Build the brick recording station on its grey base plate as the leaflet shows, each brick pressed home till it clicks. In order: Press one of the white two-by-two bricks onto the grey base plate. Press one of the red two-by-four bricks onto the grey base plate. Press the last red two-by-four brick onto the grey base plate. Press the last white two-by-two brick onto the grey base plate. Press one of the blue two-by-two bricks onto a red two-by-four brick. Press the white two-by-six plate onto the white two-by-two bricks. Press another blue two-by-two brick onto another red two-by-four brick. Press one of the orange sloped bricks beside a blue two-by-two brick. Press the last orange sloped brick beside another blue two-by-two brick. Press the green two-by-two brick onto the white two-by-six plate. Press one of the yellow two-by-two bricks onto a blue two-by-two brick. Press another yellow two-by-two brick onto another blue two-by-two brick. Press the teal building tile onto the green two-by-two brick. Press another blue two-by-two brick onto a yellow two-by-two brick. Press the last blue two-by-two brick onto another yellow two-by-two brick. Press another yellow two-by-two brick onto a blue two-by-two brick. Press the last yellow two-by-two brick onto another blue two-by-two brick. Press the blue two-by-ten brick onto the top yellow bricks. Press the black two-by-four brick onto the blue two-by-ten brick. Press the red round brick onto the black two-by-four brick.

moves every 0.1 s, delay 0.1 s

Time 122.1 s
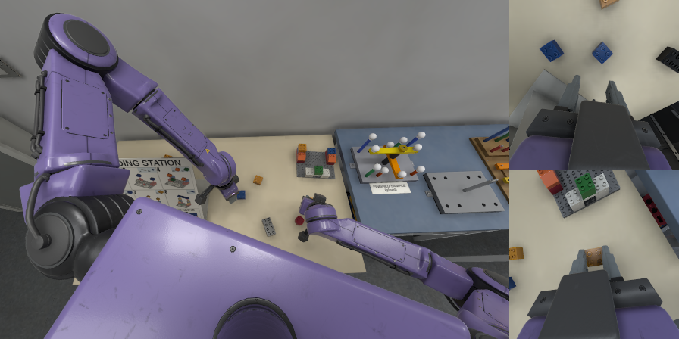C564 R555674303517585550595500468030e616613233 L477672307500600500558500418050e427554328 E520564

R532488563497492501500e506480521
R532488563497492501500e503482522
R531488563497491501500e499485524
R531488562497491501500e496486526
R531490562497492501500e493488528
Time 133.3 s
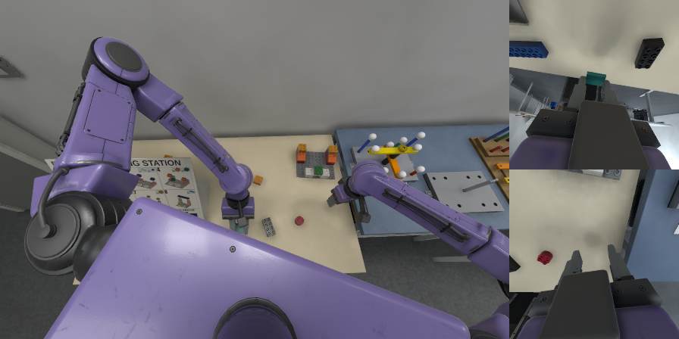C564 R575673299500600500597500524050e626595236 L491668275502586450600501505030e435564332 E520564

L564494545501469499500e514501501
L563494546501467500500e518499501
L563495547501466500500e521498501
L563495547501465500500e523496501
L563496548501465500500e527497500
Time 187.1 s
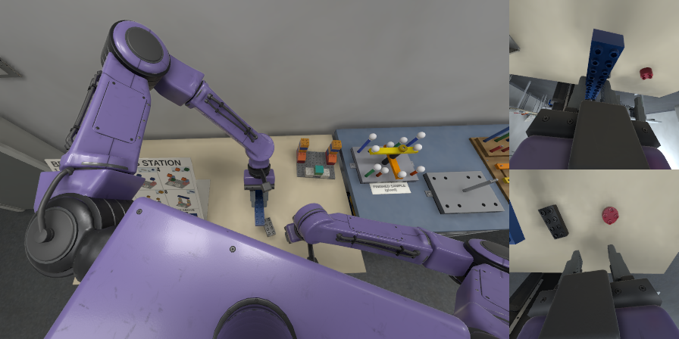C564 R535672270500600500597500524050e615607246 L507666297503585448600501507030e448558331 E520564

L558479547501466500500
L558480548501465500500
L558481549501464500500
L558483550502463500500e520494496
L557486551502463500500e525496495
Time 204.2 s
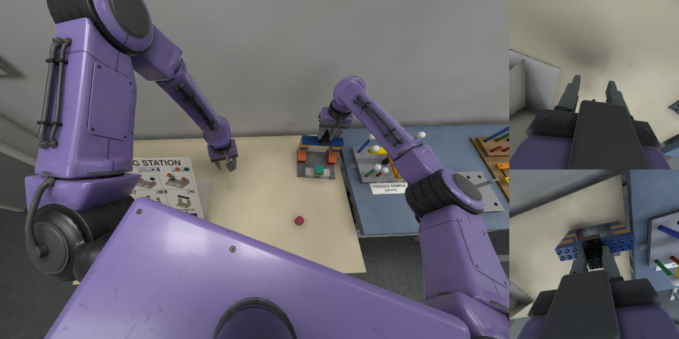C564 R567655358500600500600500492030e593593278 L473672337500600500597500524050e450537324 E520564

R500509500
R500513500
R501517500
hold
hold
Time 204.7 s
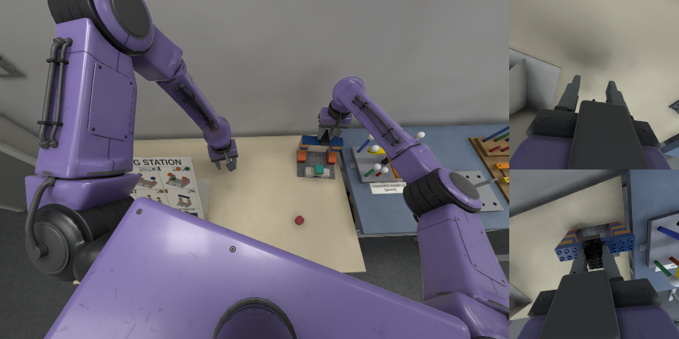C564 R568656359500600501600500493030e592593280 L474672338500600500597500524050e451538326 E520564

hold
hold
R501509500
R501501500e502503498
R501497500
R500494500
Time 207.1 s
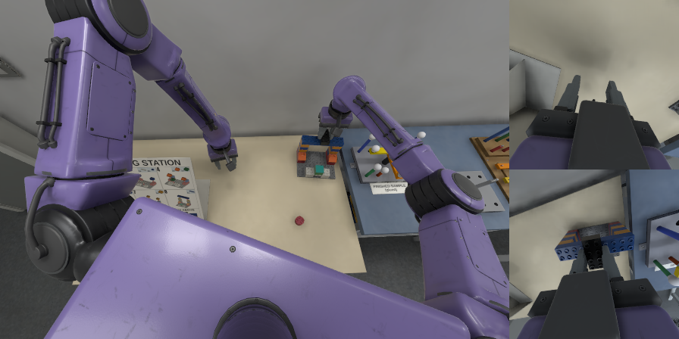C564 R567655358500600500600500493030e592593278 L473672337500600500597500524050e450537324 E520564

R500502501
R500502502
R499502501
R498502500
R499502498
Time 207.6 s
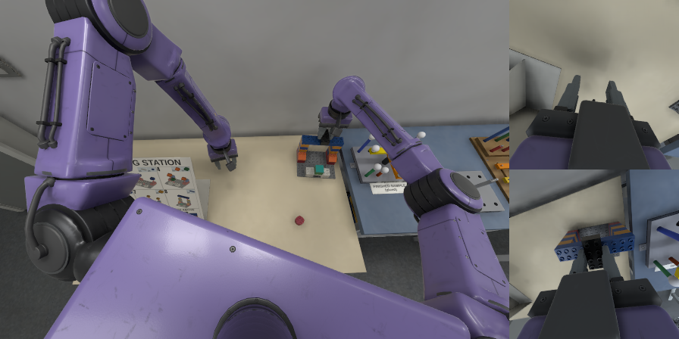C564 R568655358501600500600499493030e592593278 L473672337500600500597500524050e450537325 E520564

R500502497
R502502498
R503502500
R502502501
R501502502
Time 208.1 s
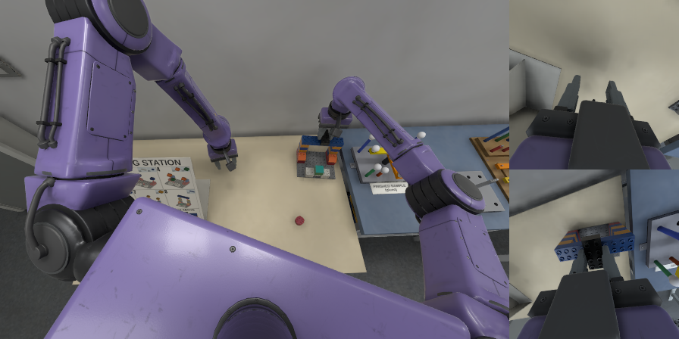C564 R568655358500600500600500493030e593593278 L473672337500600500597500524050e450537325 E520564

hold
R500503500
R499505500
R499507499
R499511499
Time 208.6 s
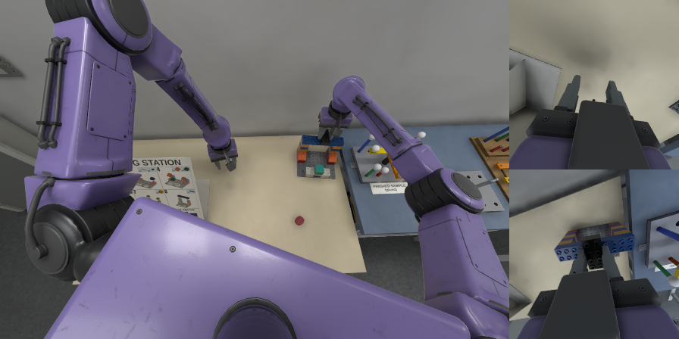C564 R568655358501600501600499493030e592593278 L473672337500600500597500524050e450537325 E520564

R500515499
R500516500499501501500
hold
hold
hold
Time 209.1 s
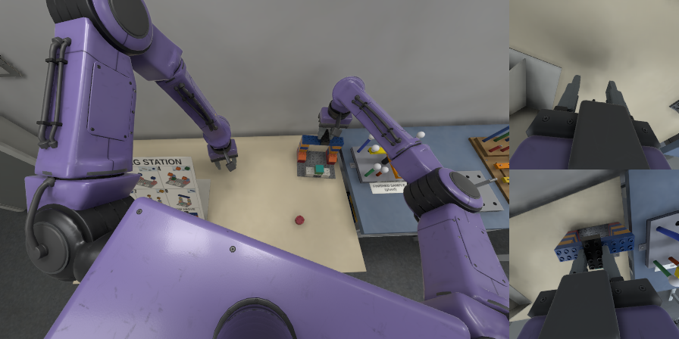C564 R568655359501600501600499492030e592593280 L474672338500600500597499524050e451537326 E520564

hold
R500508500
R500501500e501503498
R500497500
R500494500
hold
R499496499
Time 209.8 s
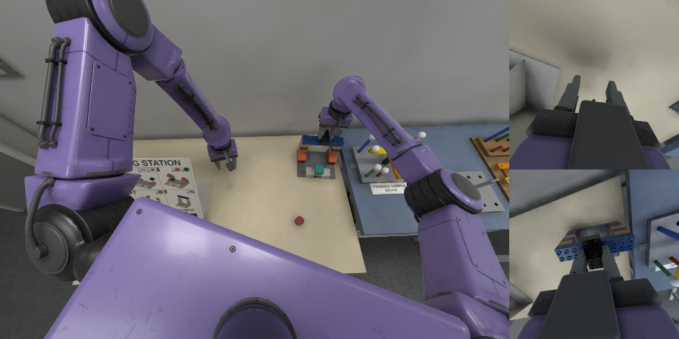C564 R567655358500600500600500492030e592593278 L473672337500600500597500524050e450537324 E520564

hold
hold
hold
hold
hold
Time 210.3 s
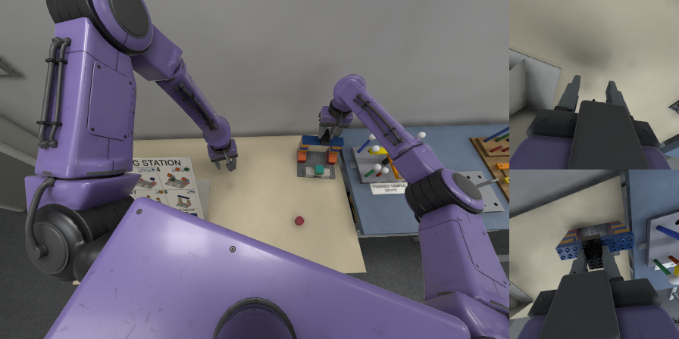C564 R567654358500600500600500492030e592593278 L473672337500600500597500524050e450537324 E520564

hold
hold
hold
hold
hold
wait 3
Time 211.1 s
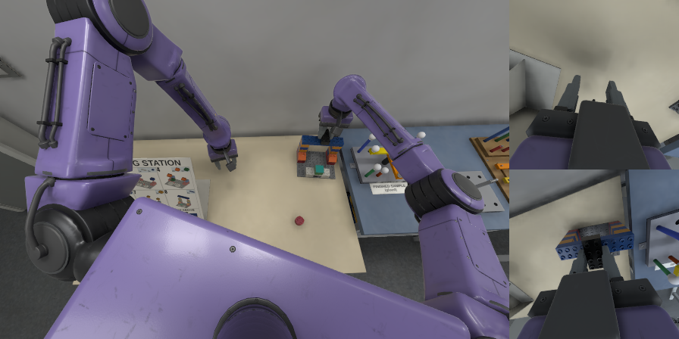C564 R567654358500600500600500492030e592593278 L473672337500600500597500524050e450537324 E520564

R501502499
R501503499
R501504499
R500504500500499500500
hold
R500502501
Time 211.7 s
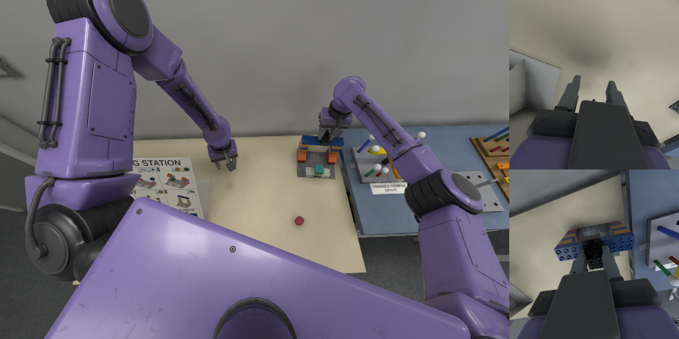C564 R568655358500600500600500492030e592593278 L473672337500600500597500524050e450537324 E520564

R500501502
R499501501
R498501500
R499501498
R500501497
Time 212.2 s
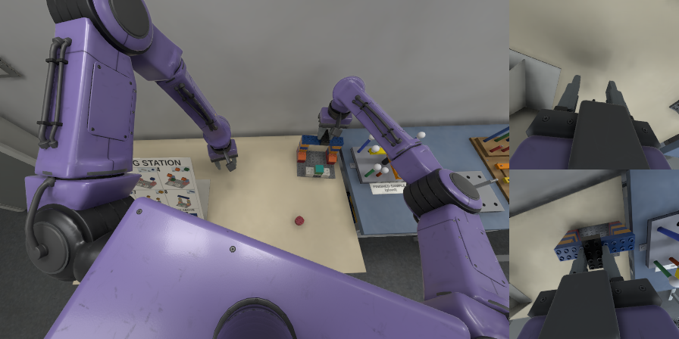C564 R567656358500600500600500493030e592593278 L473672337500600500597500524050e450537325 E520564

R502501498
R503501500
R502501501
R500501502
hold
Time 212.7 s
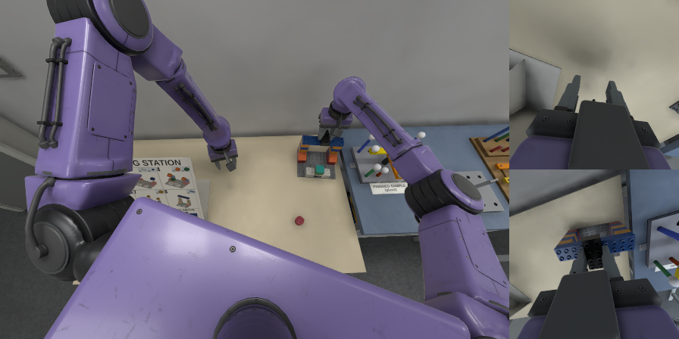C564 R568656358500600500600500493030e592593278 L473672337500600500597500524050e450538325 E520564

R499501500
R499503500
R500506499
R500509499
R500513499
hold
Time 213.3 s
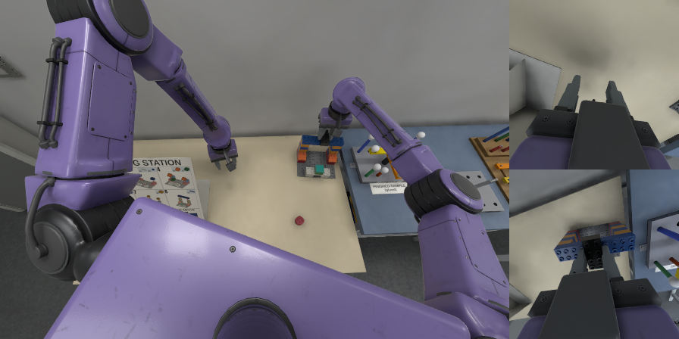C564 R568656358500600501600500493030e592593278 L473672337500600500597500524050e451538325 E520564

hold
R500511500
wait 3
R500505500
R500500500499500500514e500503499
R500499500
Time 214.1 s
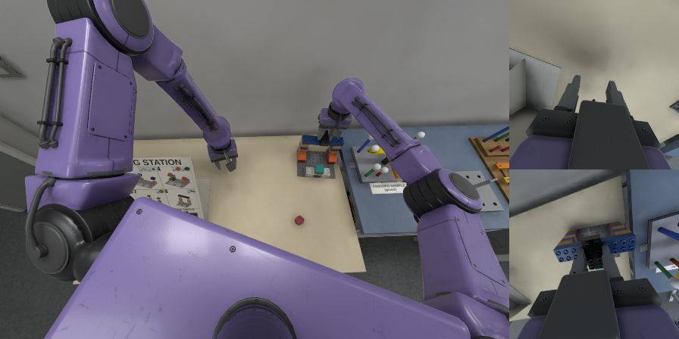C564 R568656359500600501600500493030e592593279 L474672337500600500597500524050e451538325 E520564

hold
hold
hold
hold
hold
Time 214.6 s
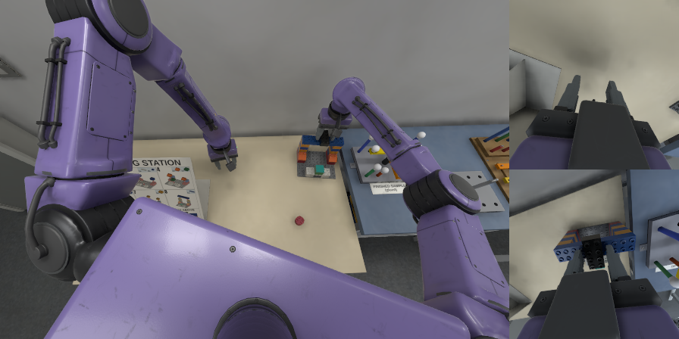C564 R568656358500600500600500493044e592594278 L473672337500600500597500524050e450537325 E520564

hold
R500492499
R499483496500501500500
R495476484500505500500
R490477469500509500506e529496484
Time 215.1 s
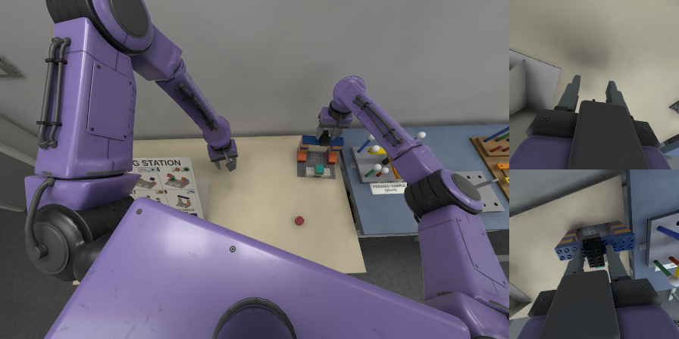C564 R567654358500600500600500492044e593593278 L473672337500600500597500524050e450537324 E520564

R484490453500513500500e536502475
R480505441500515500500e536508470
R478519434499517500500e532512468
R477528432499518501500e528513468
R478531433499518501500e523515469
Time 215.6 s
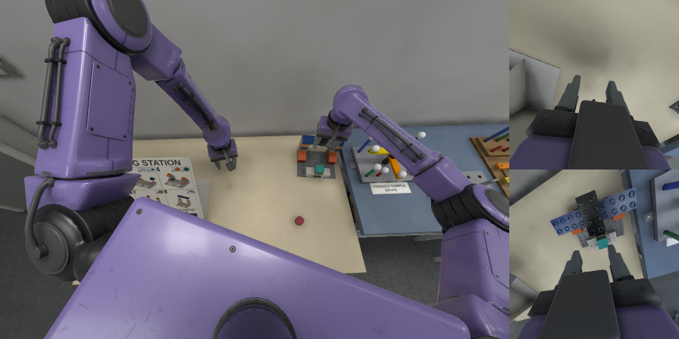C564 R561651341501600501597500476050e605593269 L473672337500600500597500524050e450537324 E520564

R477533433499518501500e519515470
R477533433499518501500e516515472
R477533433499518501500e513515473
R477533433499518501500e510516474
R478532434499518500500e507517475
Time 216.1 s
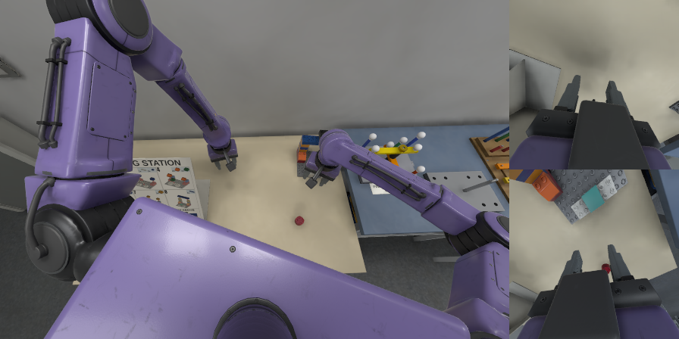C564 R552664314500600501588500453050e613599257 L473672337500600500597500524050e450537324 E520564

R479530438500517500500e504517477
R481527444500515500500e502516480
R484522454500512500500e501514484
R488517465500509500500e500511488
R492510479
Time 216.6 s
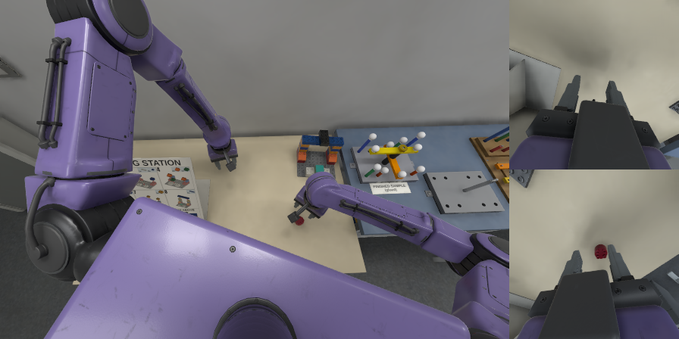C564 R544676290500600501575500434050e615606248 L473672337500600500597500524050e450537325 E520564

R496505490
R498502496499501501500
hold
hold
R501500500500500500500
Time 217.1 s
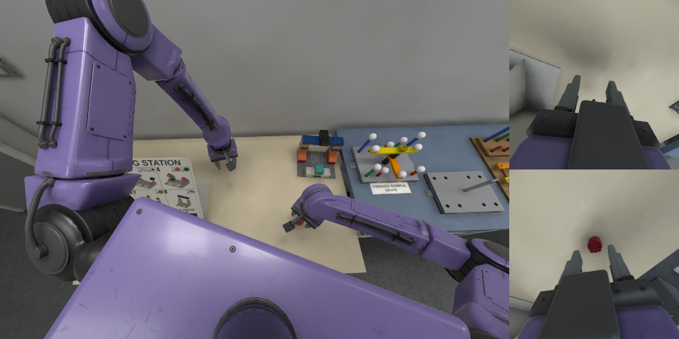C564 R542678285500600500572500431050e615607246 L473672337500600500597500524050e450537324 E520564

R501502500
R500507500
R500513500
R500520500
R500523500
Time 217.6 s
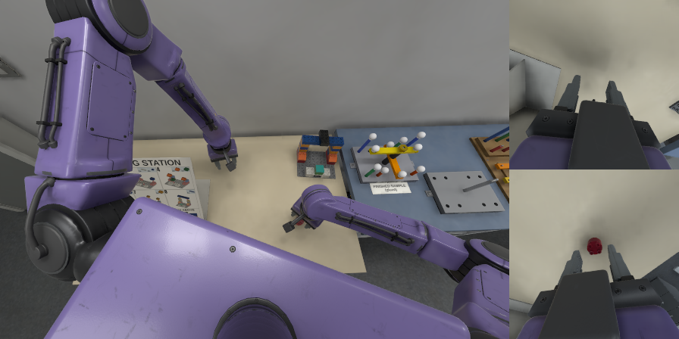C564 R542681285500600500572500431050e615608246 L473672337500600500597500524050e450537324 E520564

R500521500e495510496
R500516500
hold
hold
hold
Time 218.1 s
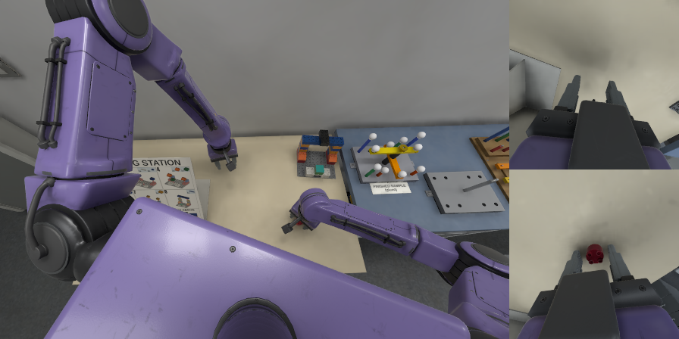C564 R542687285500600500572500431050e613611245 L473672337500600500597500524050e450537324 E520564

R500500500500500500460
R500500500500500500460
R500500500500500500460
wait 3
R500492500
R501484502500499500500
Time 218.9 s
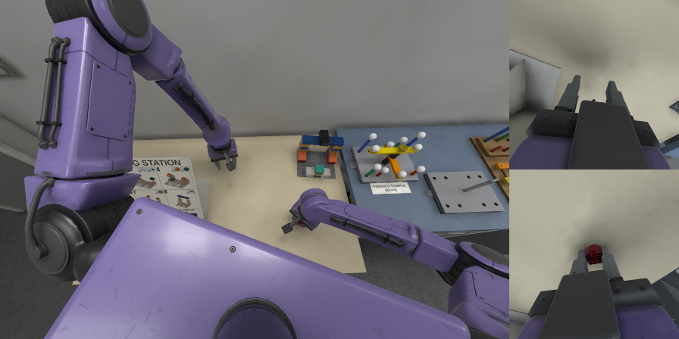C564 R542688285500600500572500431029e613611245 L473672337500600500597500524050e450537324 E520564

R504472511500497500500
R508464522500494500500e505484510
R512460537500490500500e504481515
R516460547500487500500e501480519
R518462555500485500500e499480522
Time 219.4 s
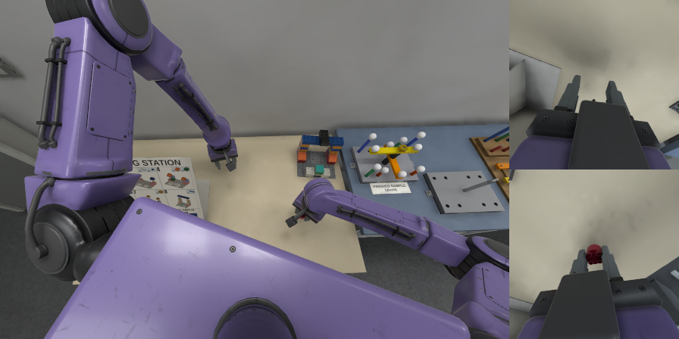C564 R544677291500600500576500435029e615606248 L473672337500600500597500524050e450537325 E520564

R519464558500484500500e496481523
R520465559500484500500e493482524
R521466560500484500500e491484524
R521467560500484500500e489484525
R520467560500483500500e486485526
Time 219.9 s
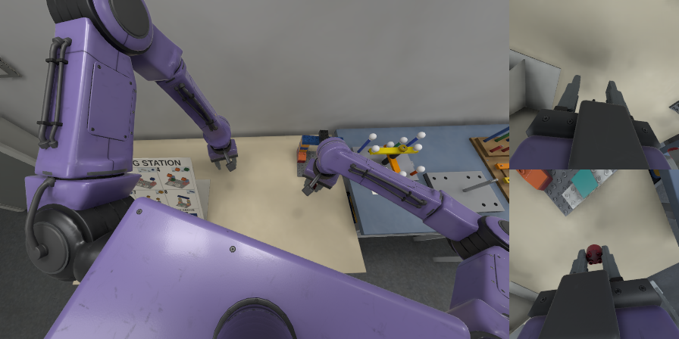C564 R552663313500600500588500452029e614599257 L473672337500600500597500524050e450537324 E520564

R520467560501483500500e484485527
R520467560501483500500e481484528
R521468561501484500500e477485529
R521471561501484500500e472486530
R520481559501484499500e467489530
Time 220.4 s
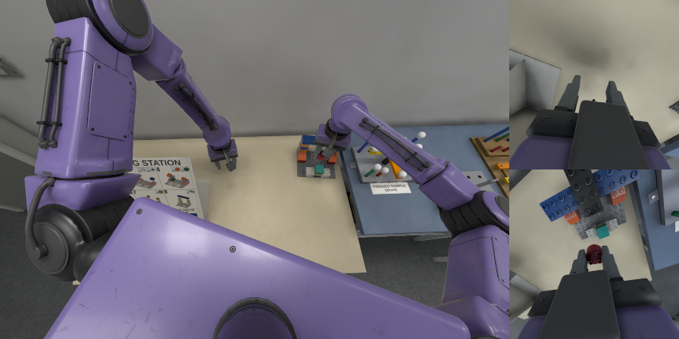C564 R561650338499600499597500474029e607592268 L473672337500600500597500524050e450537324 E520564

R518492553501485499500e465493527
R513504538501489499500
R508513522
R504513510
hold
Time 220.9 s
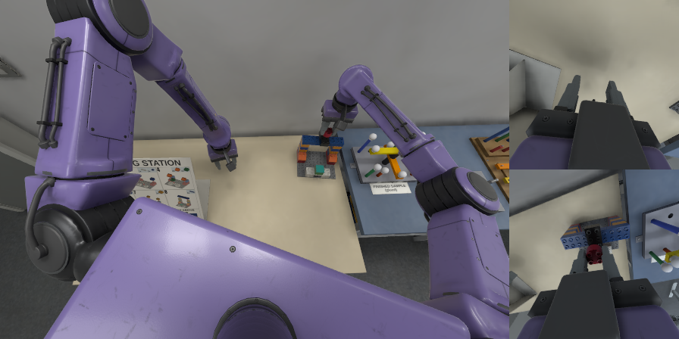C564 R567646357500600499600500492029e595590277 L473672337500600500597500524050e450537324 E520564

hold
hold
hold
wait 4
R500504500500499500500
R500507500
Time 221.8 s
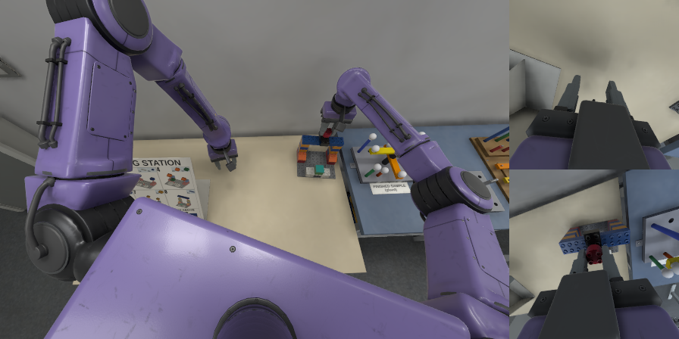C564 R567649358500600500600500493029e594590278 L473672337500600500597500524050e450537324 E520564

R500509500
R500508500
R501507500
R501508500
R500509500
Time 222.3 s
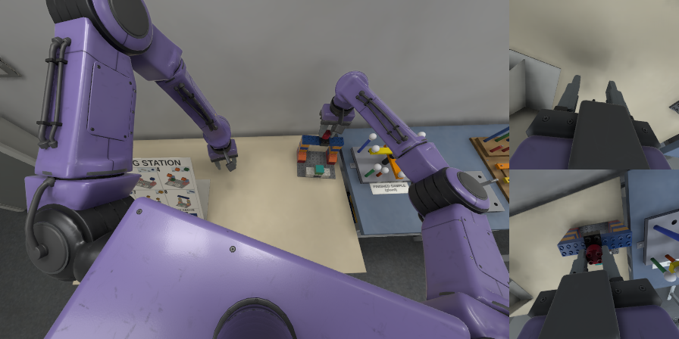C564 R567652358500600500600500493029e593591278 L473672337500600500597500524050e450537324 E520564

R500512500
R500513500
hold
hold
hold
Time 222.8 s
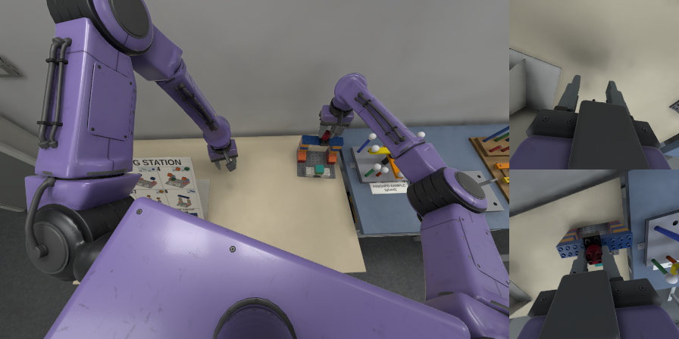C564 R568653359500600501600500493029e593592279 L474672337500600500597500524050e451538325 E520564

R500505500e499505499
R500500500499500500515
R500499500
hold
hold
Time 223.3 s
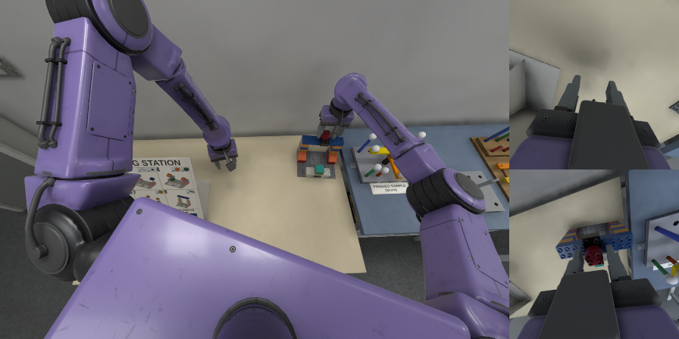C564 R567653358500600500600500493044e593592277 L473672337500600500597500524050e450537324 E520564

hold
hold
hold
hold
R500492499
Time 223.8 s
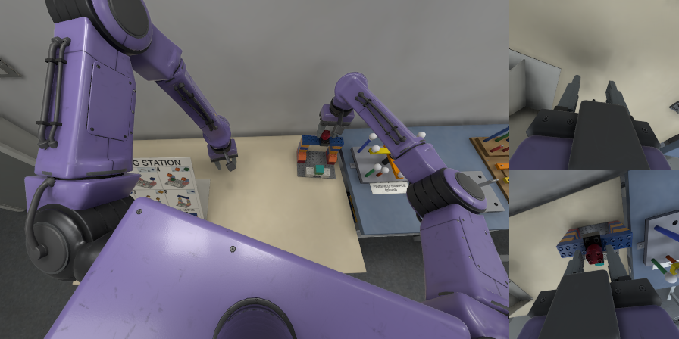C564 R567652358500600500600500493044e593592278 L473672337500600500597500524050e450537324 E520564

R501484496500500500526
R506474486
R513469474e533492481
R520469459e546492469
R525471447e551494460
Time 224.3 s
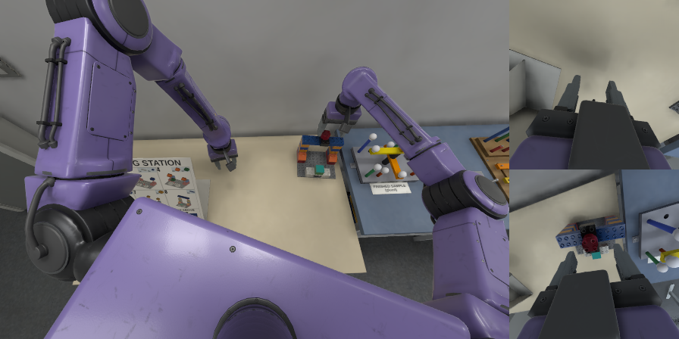C564 R570644353500600500600500493070e598590275 L473672337500600500597500524050e450537324 E520564

R528475439e552493453
R528479437e549492448
R527483439e543490448
R525485444e535491451
R520488454
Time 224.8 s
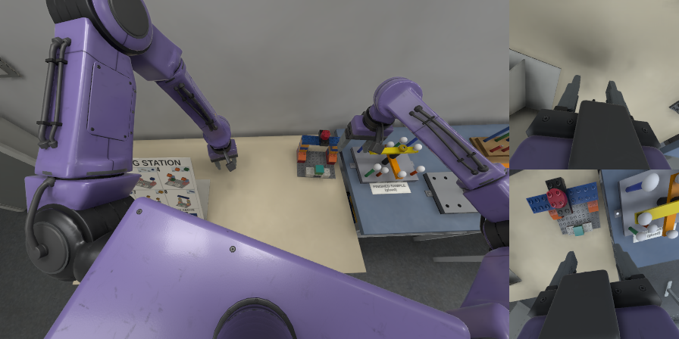C564 R580635330500600501600500494070e618587258 L473672337500600500597500524050e450537325 E520564

R515492465
R509495479
hold
hold
hold
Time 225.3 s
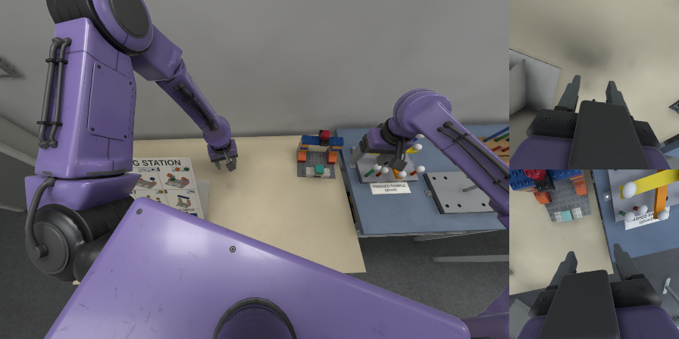C564 R585632319500600500600500493070e625584246 L473672337500600500597500524050e450537325 E520564

hold
hold
hold
hold
hold
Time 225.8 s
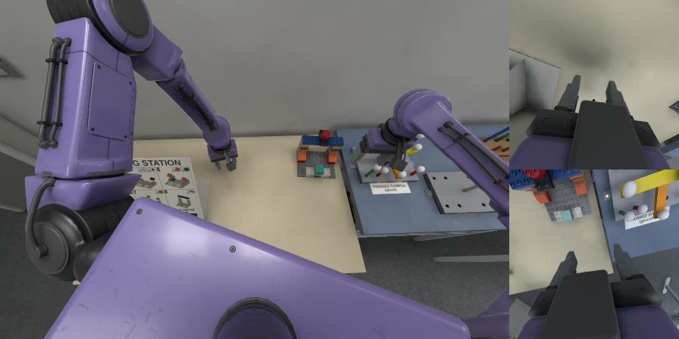C564 R585632319500600500600500493070e625584246 L473672337500600500597500524050e450537325 E520564

hold
hold
hold
hold
hold
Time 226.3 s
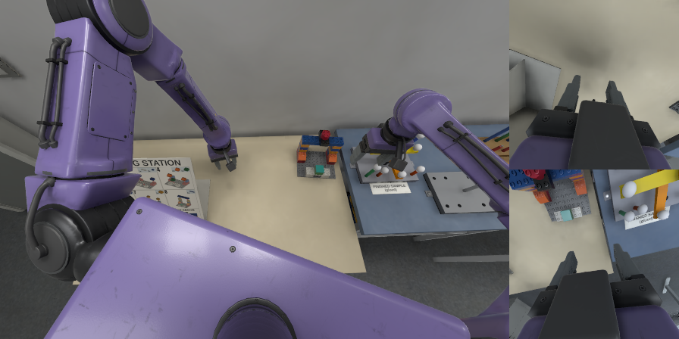C564 R585632319500600500600500493070e625584245 L473672337500600500597500524050e450537324 E520564

done
